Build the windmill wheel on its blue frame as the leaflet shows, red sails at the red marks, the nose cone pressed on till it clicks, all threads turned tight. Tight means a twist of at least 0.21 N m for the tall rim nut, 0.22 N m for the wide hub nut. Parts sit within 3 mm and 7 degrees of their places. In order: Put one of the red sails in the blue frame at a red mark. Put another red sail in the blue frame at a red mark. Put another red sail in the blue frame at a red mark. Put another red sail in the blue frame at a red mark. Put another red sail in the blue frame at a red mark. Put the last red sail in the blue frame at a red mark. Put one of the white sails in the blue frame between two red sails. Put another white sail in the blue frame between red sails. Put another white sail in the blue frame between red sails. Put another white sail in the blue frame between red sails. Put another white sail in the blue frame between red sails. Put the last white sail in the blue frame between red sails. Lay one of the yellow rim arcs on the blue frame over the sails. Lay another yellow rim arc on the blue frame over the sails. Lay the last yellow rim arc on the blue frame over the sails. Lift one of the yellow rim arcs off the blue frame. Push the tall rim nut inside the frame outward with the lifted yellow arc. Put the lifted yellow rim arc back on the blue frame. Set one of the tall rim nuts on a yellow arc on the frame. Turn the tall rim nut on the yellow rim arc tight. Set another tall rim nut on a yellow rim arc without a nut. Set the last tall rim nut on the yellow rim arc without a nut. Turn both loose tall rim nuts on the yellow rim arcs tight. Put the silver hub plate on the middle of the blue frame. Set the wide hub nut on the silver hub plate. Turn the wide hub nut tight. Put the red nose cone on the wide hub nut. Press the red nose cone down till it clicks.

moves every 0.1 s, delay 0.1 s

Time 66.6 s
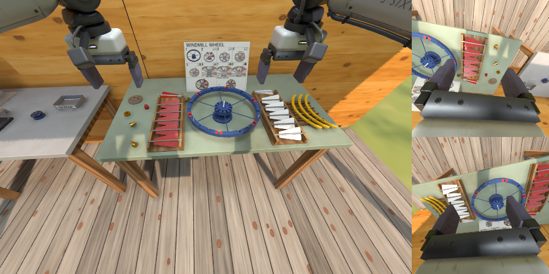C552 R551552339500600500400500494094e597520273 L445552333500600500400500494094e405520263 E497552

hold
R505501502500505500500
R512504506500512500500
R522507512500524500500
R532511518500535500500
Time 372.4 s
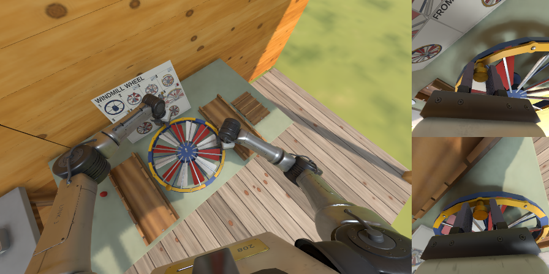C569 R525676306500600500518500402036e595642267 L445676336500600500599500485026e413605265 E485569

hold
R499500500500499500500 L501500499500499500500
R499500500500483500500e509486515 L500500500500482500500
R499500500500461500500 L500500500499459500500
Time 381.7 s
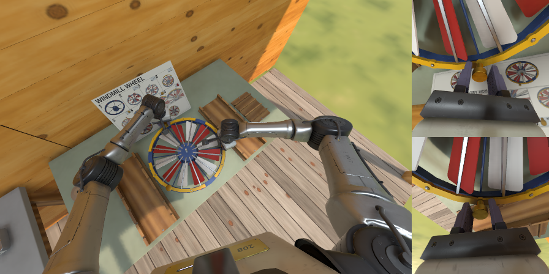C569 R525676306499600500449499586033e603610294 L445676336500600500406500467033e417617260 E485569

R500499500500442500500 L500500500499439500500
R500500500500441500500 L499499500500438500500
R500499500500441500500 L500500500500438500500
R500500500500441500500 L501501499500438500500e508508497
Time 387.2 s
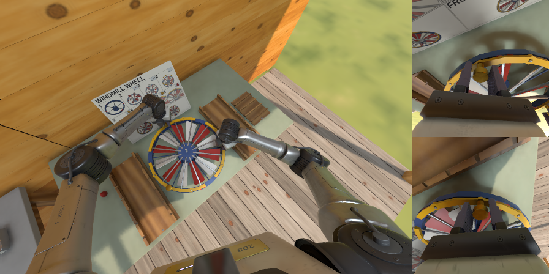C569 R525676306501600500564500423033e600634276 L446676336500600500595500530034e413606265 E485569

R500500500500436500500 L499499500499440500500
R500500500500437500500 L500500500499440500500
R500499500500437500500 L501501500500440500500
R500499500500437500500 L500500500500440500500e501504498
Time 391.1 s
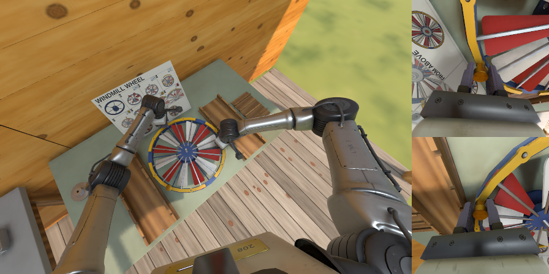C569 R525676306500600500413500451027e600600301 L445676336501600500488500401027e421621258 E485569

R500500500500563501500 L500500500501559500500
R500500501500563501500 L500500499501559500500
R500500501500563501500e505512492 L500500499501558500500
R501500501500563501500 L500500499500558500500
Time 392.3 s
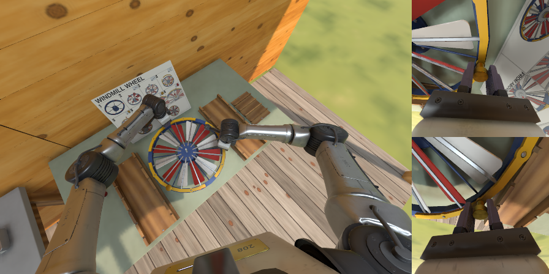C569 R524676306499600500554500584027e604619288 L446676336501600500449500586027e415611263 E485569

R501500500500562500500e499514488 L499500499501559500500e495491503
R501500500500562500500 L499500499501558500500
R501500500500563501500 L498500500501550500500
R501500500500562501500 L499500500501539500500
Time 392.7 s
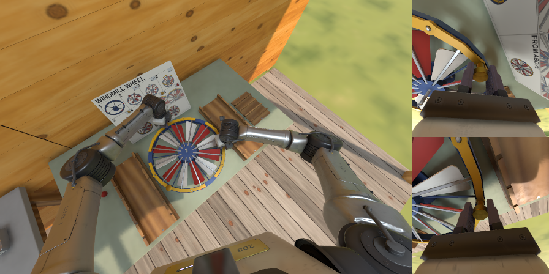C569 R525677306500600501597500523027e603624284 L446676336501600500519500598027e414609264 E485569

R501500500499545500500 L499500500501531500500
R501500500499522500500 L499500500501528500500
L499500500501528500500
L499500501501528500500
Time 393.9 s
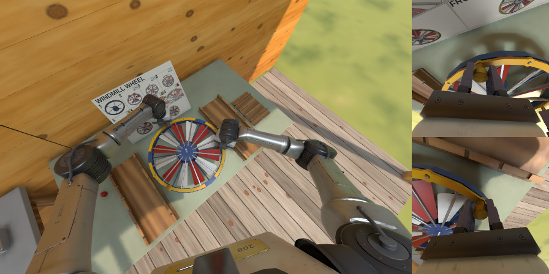C569 R525677306500600500592500460027e602629280 L445676336500600500600500505027e413605265 E485569

L500500500500521500500
L500500500500511500500
hold
hold
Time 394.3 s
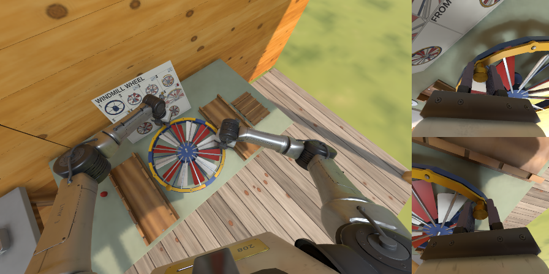C569 R525677306500600500592500460027e602629280 L445676336500600500598500481027e413605265 E485569

R501500500500511500500
R501500500500523500500
R500500500500529500500
R500500500500529500500
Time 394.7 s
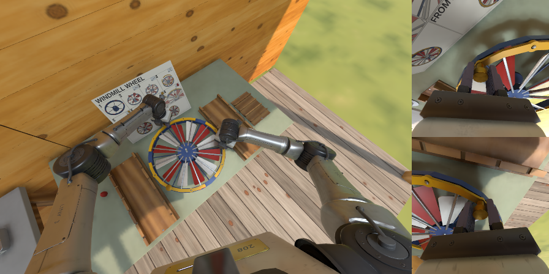C569 R525677306500600500585500447027e602631278 L445676336500600500598500481027e413605265 E485569

R500500500500529500500
R500500500500530500500
R500500500500531500500
R500500500500531500500
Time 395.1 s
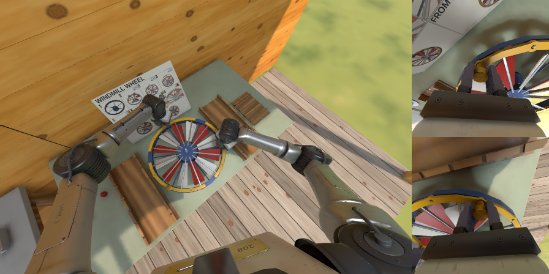C569 R525677306500600500557500418027e600634275 L445676336500600500598500481027e413605265 E485569

R500500500500531500500
R500500500500530500500
R499500500500530500500
R499500500500529500500
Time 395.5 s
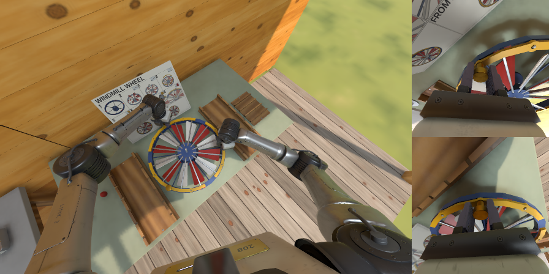C569 R525677306500600500518500402027e598639271 L445676336500600500598500481027e413605265 E485569

R499500500500519500500
R499500500500508500500
hold
hold
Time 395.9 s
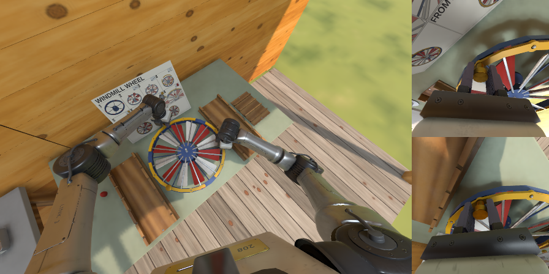C569 R525677306500600500491500400027e596641268 L445676336500600500598500481027e413605265 E485569

R500500500500501500510 L500500500500500500510
hold
hold
hold
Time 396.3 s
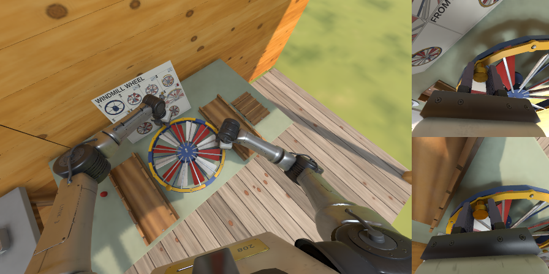C569 R525676306500600500491500400037e596641268 L445676336500600500598500481028e413605265 E485569

hold
hold
L500499500
R500495500 L500495500
R501489500500499500500 L499488499
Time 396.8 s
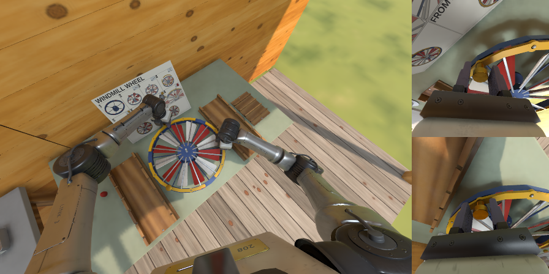C569 R525676306500600500490500400037e596641268 L445676336500600500598500481037e413604265 E485569

R506477501500495500500 L493479495500498500500
R510470501500492500500e513487511 L488474491500496500500
R509477501500494500500 L489481493
R504491501500497500500 L496492497
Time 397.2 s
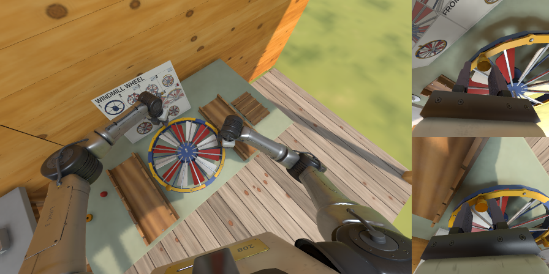C569 R527667306500600500498500400037e600637271 L442668334500600500599500485037e405600263 E485569

hold
hold
R517485501500487500500 L482492487500494500518
R536470502500472500500 L464485472500489500500e458490474
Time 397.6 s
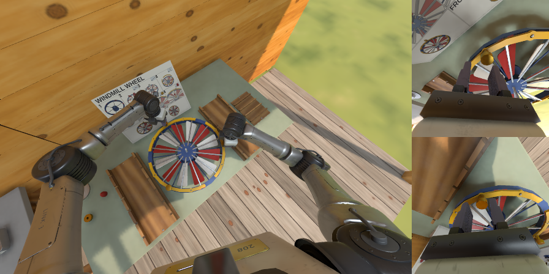C569 R528666306500600500500500400037e602636272 L442667333500600500599500485037e403600262 E485569

R551469504501461500500e559452511 L450483462500485500500e447487462
R556479503500457500500e562447503 L450485460500484500500e451488458
R560489504500456500500e559449491 L448486460500483500500e455488455
R555496502499458500500 L448487459499483500500
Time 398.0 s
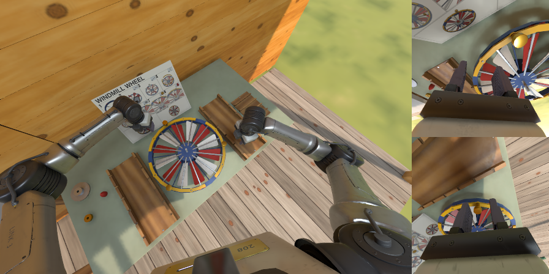C569 R549655308500600501552501415037e625616273 L423660318500600501600500506055e383595245 E485569

R542499501500467500500 L447488458499483500500
R527500502500478500500 L448489458499484500500
R513500501500489500500 L448493459500484500500
L447497459500483500500
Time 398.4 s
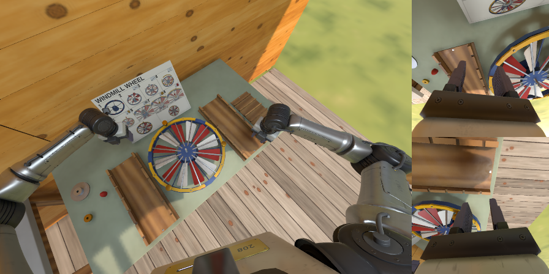C569 R564655309499600500582501443037e636607268 L402655301500600500596500529055e369590225 E485569

L448500460500484500500
R500500501 L450505461499484500500
L455512464499486500500
L460520468500487500500
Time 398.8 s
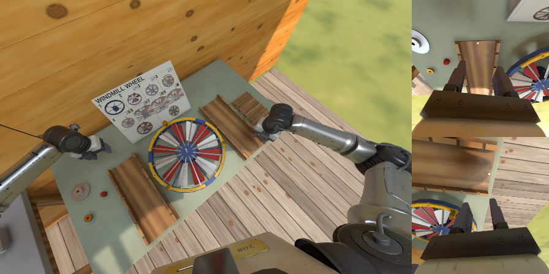C569 R565655309499600500583501444037e636606268 L381656285500600500586500550055e363586207 E485569

L463525471500488500500
L465528472500488500500e497498481
L466530473500489500500e498499485
L465530473500489500500
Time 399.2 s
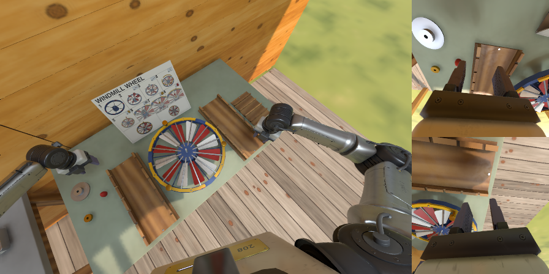C569 R565655309500600500583500444037e636606268 L368665274501600500578500563055e362586200 E485569

L465530472500489500500
L465529472500489500500
L466529473500489500500
L466529473500489500500
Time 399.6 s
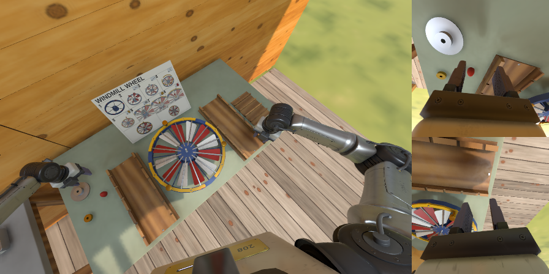C569 R565654309500600500583500444037e636606268 L352679262501600500566499576055e362588194 E485569

L467529474500490501500
L470526476500491501500
L477520482500493500500
L485513488500495500500
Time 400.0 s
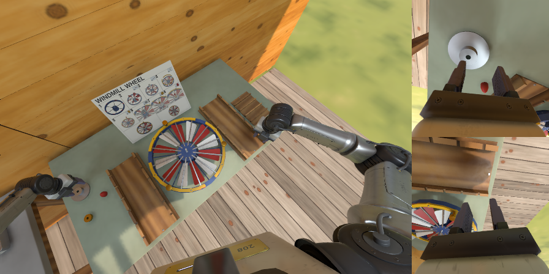C569 R565654309500600500583500444037e636606268 L339690251501600500554500584055e363592193 E485569

R500500500 L492506494
hold
L500500500
hold
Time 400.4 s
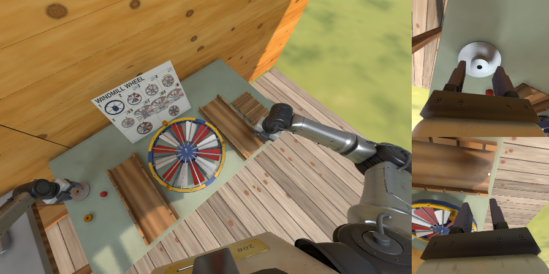C569 R565654309500600500583500444037e636606268 L336693249501600500552500585055e363593193 E485569

L500501500
L501507499500499500500
L502514498
L502518498499499501500
L501516499
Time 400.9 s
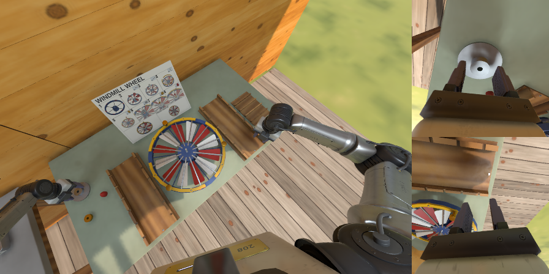C569 R565654309500600500583500444037e636606268 L336696248501600500551500586055e364596195 E485569

L500509500
L500503500
hold
hold
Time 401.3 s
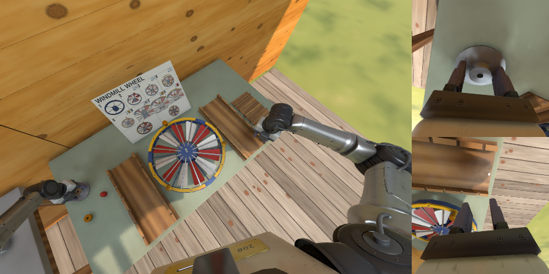C569 R565654309500600500583500444037e636606268 L336700248500600499551501586055e365598196 E485569

L500500500500500500460
L500500500500500500460
L500500500500500500460
hold
L500500500500500500460
L500500500500500500461
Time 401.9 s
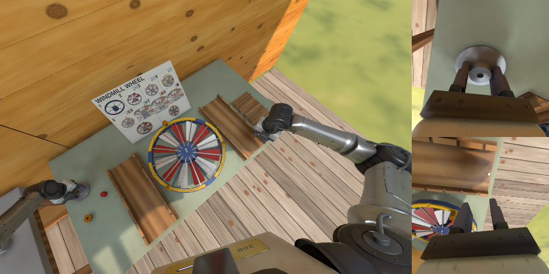C569 R565654309500600500583500444037e636606268 L336700248500600499551501586038e365598196 E485569

L500499500
L500495500
L501489500
L506478502500503500500
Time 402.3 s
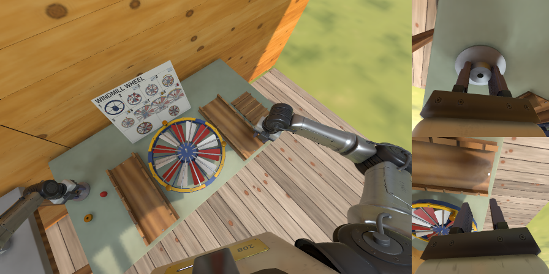C569 R565654309500600500583500444037e636606268 L337699248500600499551501586037e364597195 E485569

L515469506500506500500
L529467512500511500500e493476490
L543470516500515499500
L553473519500518499500
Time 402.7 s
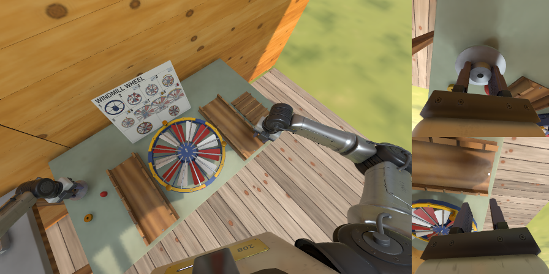C569 R565654309500600500583500444037e636606268 L345687251499600499560501580037e361588191 E485569

L557475520500520499500
L557477521500521499500
L557477522500521499500
L558477522500521500500
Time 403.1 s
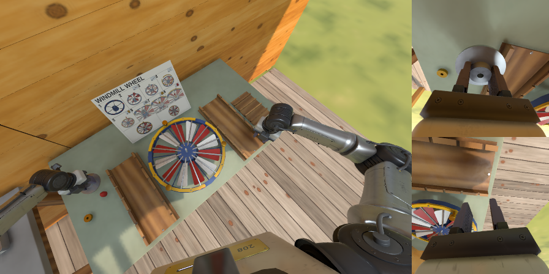C569 R565654309500600500583500444037e636606268 L368677260500600500580500560037e361586192 E485569

L559477522500521500500
L559481521500521499500e504506526
L559486522500521499500e506508533
L559492522500521500500
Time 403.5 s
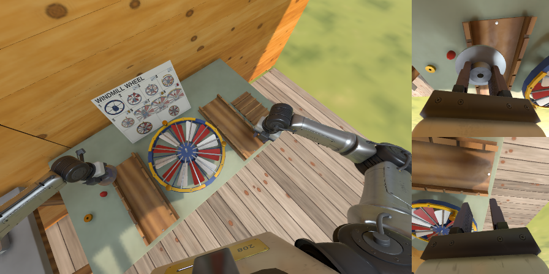C569 R565655309500600500583500444037e636607268 L391669268500600500594500534037e362589202 E485569

L561497522500522500500
L562499522500522499500
L562500522500522499500
L561499522500522500500
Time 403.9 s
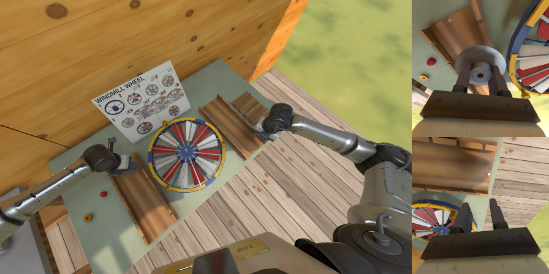C569 R565654309500600500583500444037e636606268 L413667276500600500600500507037e367594215 E485569

L561499522500522500500
L561500522500522499500
L562500522500522499500
L562500522500522500500
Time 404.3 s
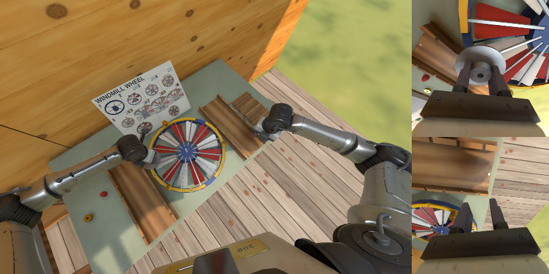C569 R565654309500600500583500444037e636606268 L441667287500600499596500472037e382602239 E485569

L562499523501521500500
L558500521500520500500
L553499519500519499500
L541499514500515499500
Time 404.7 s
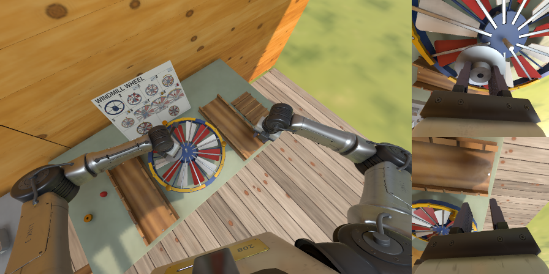C569 R565654309500600500583500444037e636607268 L466667295500600499584500445037e399606256 E485569

L527499510501510500500
L512500505
hold
hold
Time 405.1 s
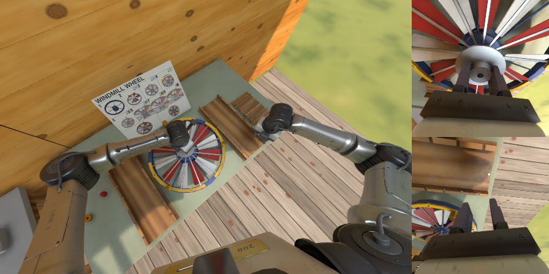C569 R565654309500600500583500444037e636606268 L476667299500600500576500435037e405606260 E485569

hold
L500501498500501500500
L500503497
L500505498499501500500
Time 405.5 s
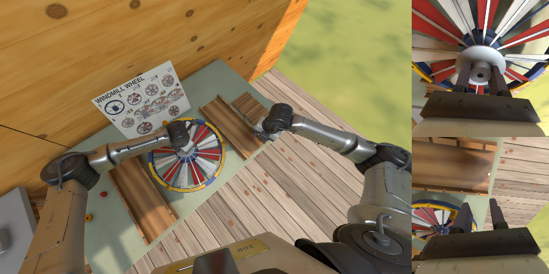C569 R565654309500600500583500444037e636606268 L476668299500600500576500435037e405606260 E485569

L500506499
L500508500
L500510500
L500516500
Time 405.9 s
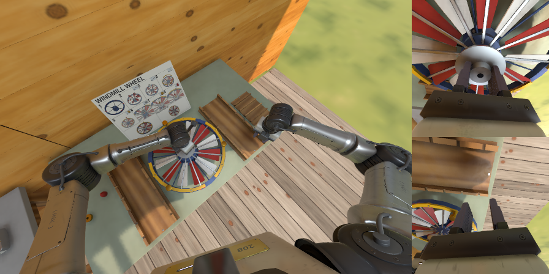C569 R565654309500600500583500444037e636607268 L476669298500600499575499434037e406607260 E485569

L500522500
L500528499
L499519500
L499514500
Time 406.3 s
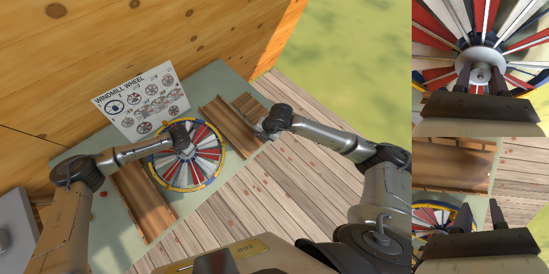C569 R565654309500600500583500444037e636606268 L476678298500600499575499434037e408611259 E485569

L499511500
L499506500
L499502500
hold
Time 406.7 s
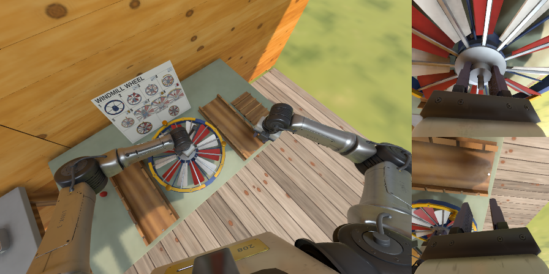C569 R565654309500600500583500444037e636606268 L476681298500600499575499434037e408612258 E485569

hold
L499497500
L499494500
L499488501
L499484501
L499481500
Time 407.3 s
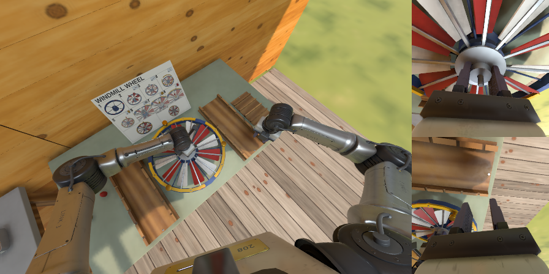C569 R565654309500600500583500444037e636606268 L476679298500600499575499434037e408611258 E485569

L499480500
L499481500
L499482501
L499486500
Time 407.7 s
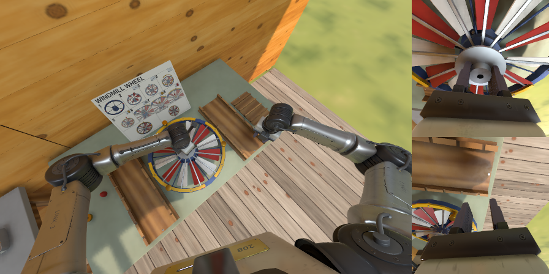C569 R565654309500600500583500444037e636606268 L476671298500600499575499434037e406608259 E485569

L500491500
L500496500
hold
hold
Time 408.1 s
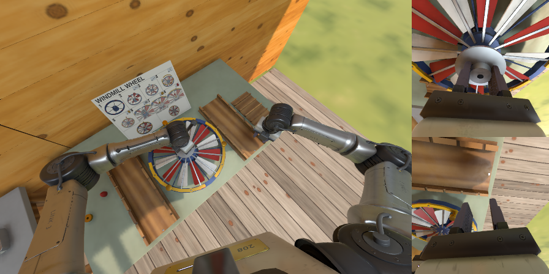C569 R565654309500600500583500444037e636606268 L476667298500600499575499434037e405606260 E485569

hold
L501502501
L502504501501500500500
L502506501
L501506500
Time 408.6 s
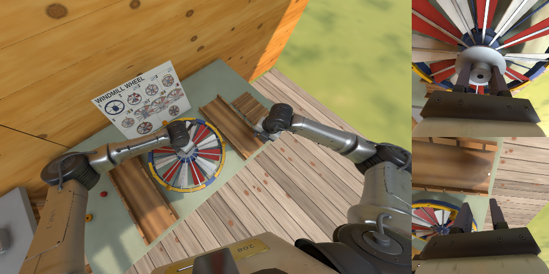C569 R565654309500600500583500444037e636606268 L476668299500600500575500434037e406607260 E485569

L500508500
L500510500
L500515500
L500522499
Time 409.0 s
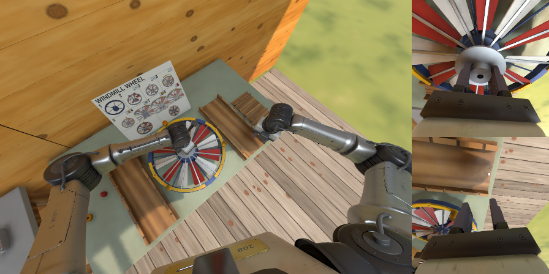C569 R565655309500600500583501444037e636607268 L476670299500600500575500434037e406607260 E485569

L500528499
L500535495
L502501497500500500500
hold
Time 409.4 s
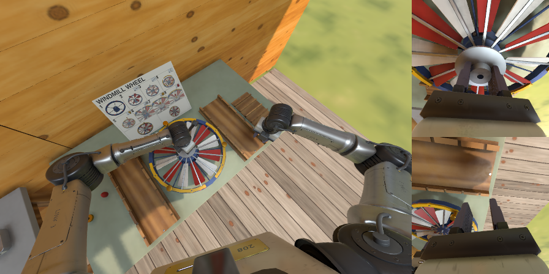C569 R564655309499600500583501444037e636607268 L476670300500600499575499434036e407608260 E485569

hold
L502501498500500500500
hold
L502500499
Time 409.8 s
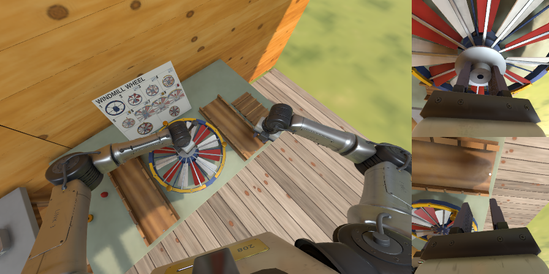C569 R565655309499600500583501444037e636607268 L476670299500600499575499434036e407607260 E485569

hold
hold
L500500499
R500501500
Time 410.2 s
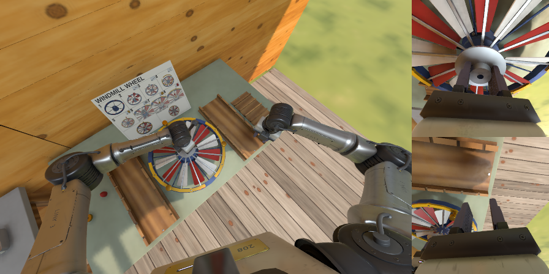C569 R565654309500600500583500444037e636606268 L477670299500600499575499434037e407607260 E485569

hold
L499499500
L499497499
L499495498501500500500
L499494498
L499495499
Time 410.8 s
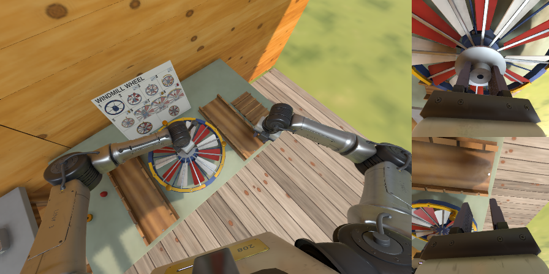C569 R565654309500600500583500444037e636606268 L476669299500600500575500434037e406607260 E485569

L499497500500499500500
hold
hold
hold
